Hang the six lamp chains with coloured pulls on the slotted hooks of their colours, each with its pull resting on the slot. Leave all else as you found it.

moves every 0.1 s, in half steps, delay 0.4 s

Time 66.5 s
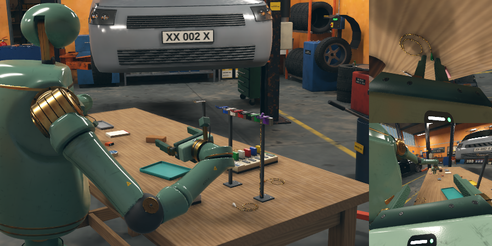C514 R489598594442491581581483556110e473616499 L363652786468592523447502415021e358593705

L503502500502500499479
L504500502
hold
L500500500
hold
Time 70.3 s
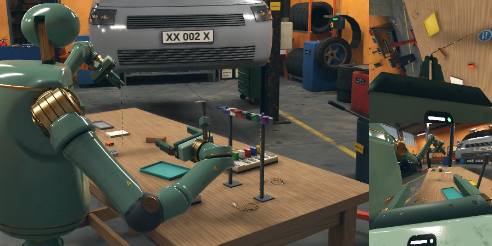C514 R489597595442491581581483556110e473616499 L437579739570569518429569512007e356595704

L573492410518520490500
L568492403519520494500
L562492403517518499500e525454526
L550496410515516503500
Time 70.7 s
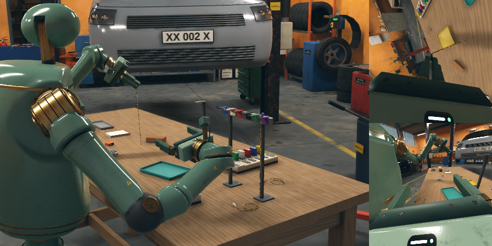C514 R489597595442491581581483556110e473616499 L455577723580559513440574530007e362596705

L541498418513514502500
L533498425511514504500e527428522
L531498429511512504500e554472514
L531498429511512504500e585516504
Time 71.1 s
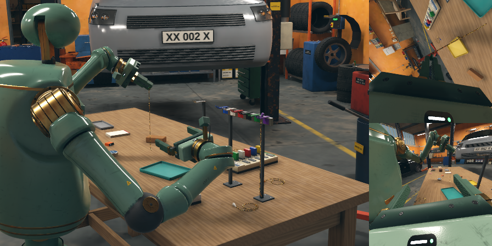C514 R489597595442491581581483556110e473616499 L468576704582556511446570547007e366586710

L535500426512514505500e597526499
L538498415514516507500e616520491
L544496403516516507500e632512480
L548496396519518507500e640504468
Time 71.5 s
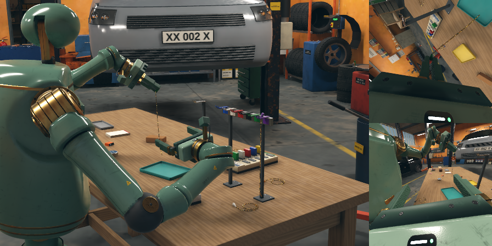C514 R488597595442491581581483556110e473616499 L475576689581558509448564557007e377580713

L552498398518518506500e631496460
L555498401518518506500e623492451
L558496404517518504500e614488440
L560496404518518503500e605488435
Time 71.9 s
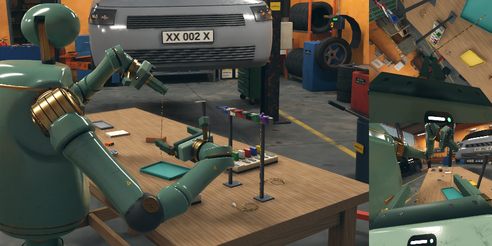C514 R489597595442491581581483556110e473616499 L484576671579561507452554569007e403582710

L566498408518518503500e595490430
L570498412520518502500e586492425
L574498414518516500500e576492420
L574498414518516500500e568494416
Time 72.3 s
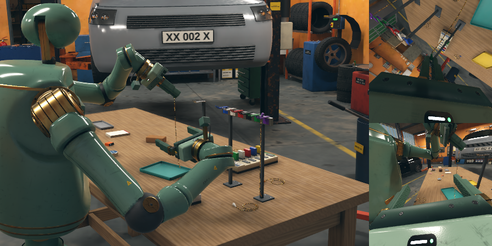C514 R489597595442491581581483557110e473616499 L496575651577564505459542581007e427580698

L575496415518518500500
L576498417520518499500
L578498418520518499500
L575498421517516499500
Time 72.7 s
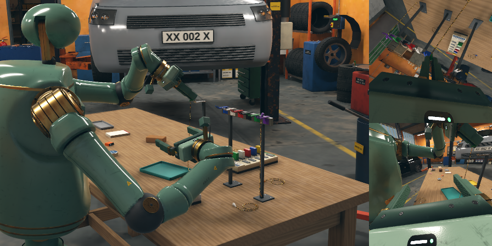C514 R489597595442491581581483556110e473616499 L511575633576565505469529590007e444578682

L570498428516516500500
L564500436514514498500
L557500447512512498500
L548500457509510498500
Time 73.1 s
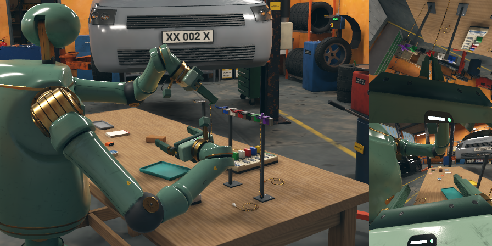C514 R489598595442491581581483556110e473616499 L527575615576565506480514597007e454574664

L538502468507510499500
L529500478504508499500
L521500488503504500500
L513502497
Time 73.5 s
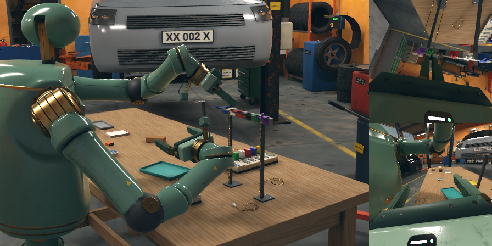C514 R489597595442491581581483556110e473616499 L540575602576565506489504599007e459569649

hold
hold
hold
hold
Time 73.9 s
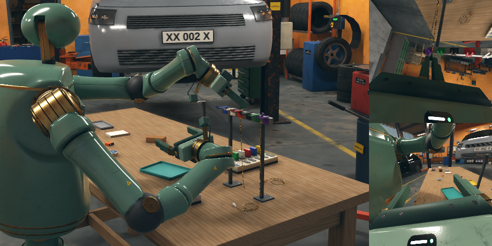C514 R489597595442491581581483556110e473616499 L546575598576565505493500600007e459567644

hold
hold
hold
hold
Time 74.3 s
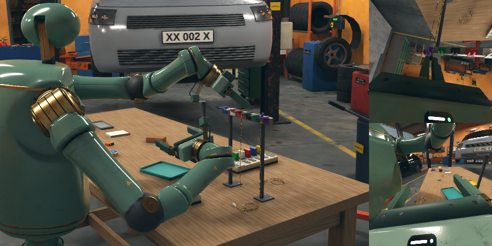C514 R489597595442491581581483556110e473616499 L546576598576565505493500600007e459567644

hold
hold
hold
hold
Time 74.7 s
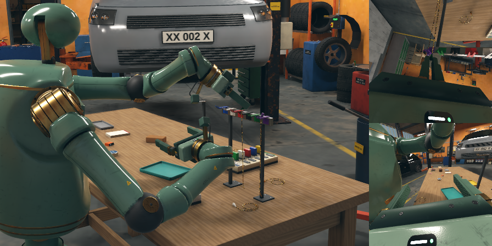C514 R489597595442491581581483556110e473616499 L546576598576565505493500600007e459567644

hold
hold
hold
hold
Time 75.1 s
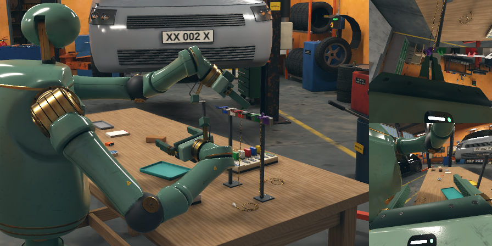C514 R489597595442491581581483556110e473616499 L546576598576565505493500600007e459567644

hold
hold
hold
hold
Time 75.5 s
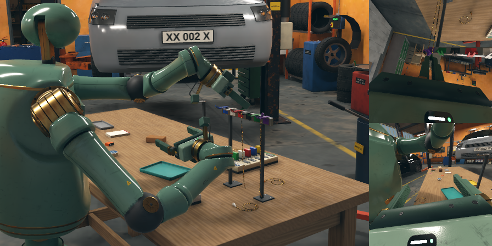C514 R489597595442491581581483556110e473616499 L546576598576565505493500600007e459567644

hold
hold
hold
hold
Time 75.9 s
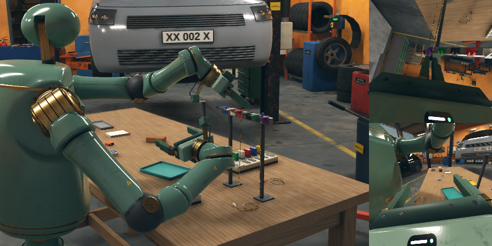C514 R489597595442491581581483556110e473616499 L546576598576565505493500600007e459567644

hold
hold
hold
hold
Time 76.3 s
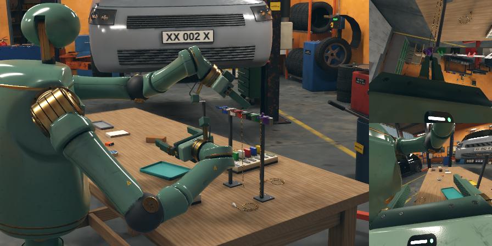C514 R489597595442491581581483556110e473616499 L546576598576565505493500600007e459567644

hold
L500500500
L503500503
L506502508
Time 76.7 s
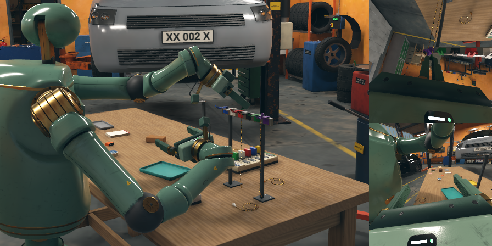C514 R489597595442491581581483556110e473616499 L546576598576565505493500600007e459567644

L513504515502500499500
L518506519500500497500
L521506519499500493500
L520502517500502487500
L517500514502500480500
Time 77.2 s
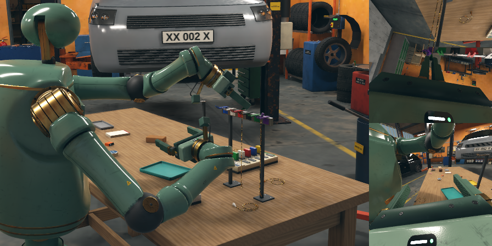C514 R489597595442491581581483556110e473616499 L548576599576565505493500600007e459567645

L513500512501500473500
L506498508501500467500
L502498506503500463500
L500500503503500463500
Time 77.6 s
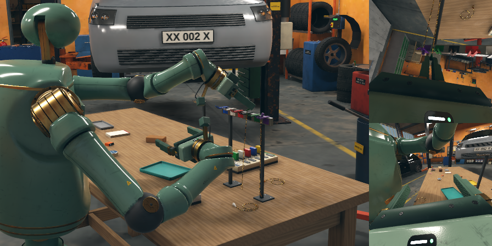C514 R489597595442491581581483556110e473616499 L552577603580560505493500600007e459569647

L500506503502500465500e489532527
L498510504501500467500
L497510503501500470500
L496508501500500479500
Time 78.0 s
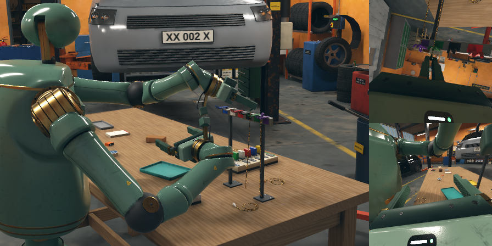C514 R489597595442491581581483556110e473616499 L554577605592539506493500600007e457576653

L496506498501502486500
L497502500501500492500
L498502501500500497513
hold
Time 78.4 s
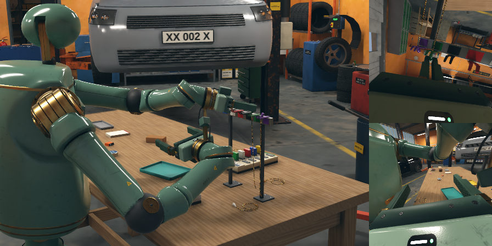C514 R489597595442491581581483556110e473617499 L553579605598518507493500600007e455582657

hold
hold
hold
hold
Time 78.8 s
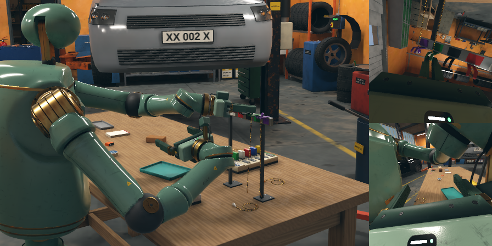C514 R489597595442491581581483556110e473617499 L553580605599513506494500600019e454584657

hold
hold
hold
hold
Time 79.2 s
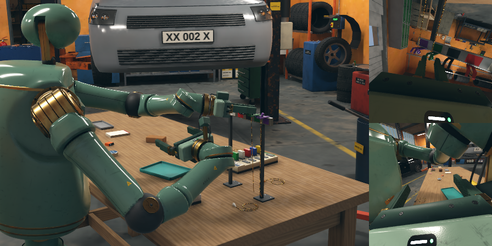C514 R489597595442491581581483556110e473617499 L553580605599513506494500600020e454584657

hold
hold
hold
hold
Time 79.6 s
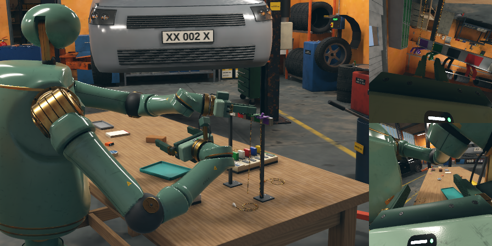C514 R489597595442491581581483556110e473617499 L553580605599514506494500600020e454584657

hold
hold
hold
hold
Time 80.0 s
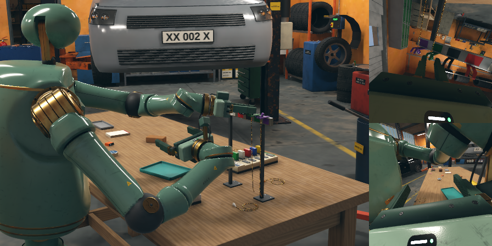C514 R489597595442491581581483556110e473617499 L553580605599514506494500600020e454584657

hold
hold
hold
hold
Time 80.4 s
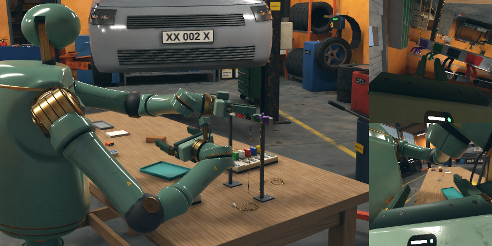C514 R489597595442491581581483556110e473617499 L553580605599514506494500600020e454584657

hold
hold
hold
hold
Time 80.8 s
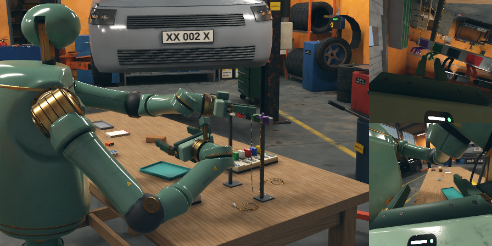C514 R489597595442491581581483556110e473617499 L553580605599514506494500600020e454584657

L496492501
L491486502
L483478511500498503500
L477472522500496506500
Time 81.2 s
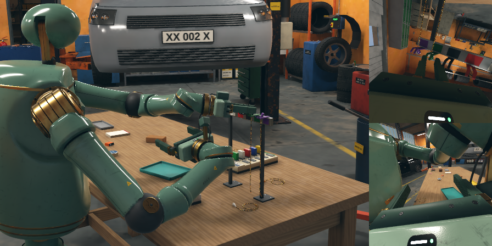C514 R489597595442491581581483556110e473617499 L553580605599514506494500600020e454584657

L468470540498496510500e490488535
L458472556496494511500e485490547
L449478572496492514500e478496558
L442486586496490517500e472504563
